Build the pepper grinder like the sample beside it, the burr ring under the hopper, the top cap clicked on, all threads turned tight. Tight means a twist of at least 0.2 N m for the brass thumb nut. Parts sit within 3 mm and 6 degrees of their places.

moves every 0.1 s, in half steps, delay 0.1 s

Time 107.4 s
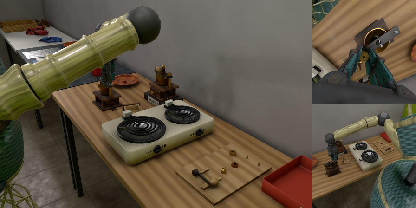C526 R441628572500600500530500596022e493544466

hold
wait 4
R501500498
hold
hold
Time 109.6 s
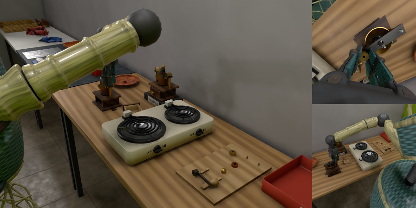C526 R441633572500600500530500596022e493546467

hold
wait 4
R501500498500542500509
R501500498500584500500
R500500500500604500500
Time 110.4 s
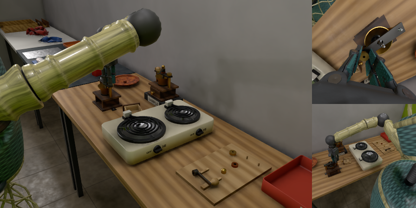C526 R441633572499600500556500583022e492543467

R500498500500608500500
R500498500500608500500
R500498500500608500500
R500498500499610502500
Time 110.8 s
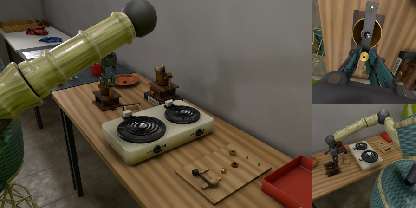C526 R441633572500600500596500527022e488536468

R500498500499608502500
R500498500500608500500
R500498500500608500500
R500498500500608500500
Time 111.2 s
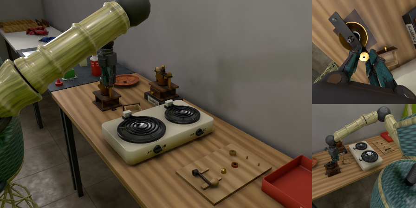C526 R441633572500600500585501448023e482527469

R500498500500608500500
R500496500500608500500
R500496500500608500500
R499496502500608500500e445448514
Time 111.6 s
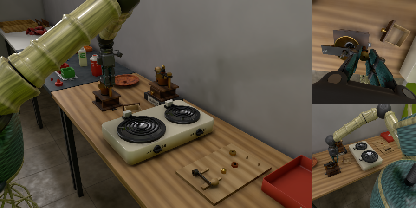C526 R441633572500600500522500402023e474517471

R499496502500608500500
R499496502500608500500
R499496502500602500500
R499496502500568500500
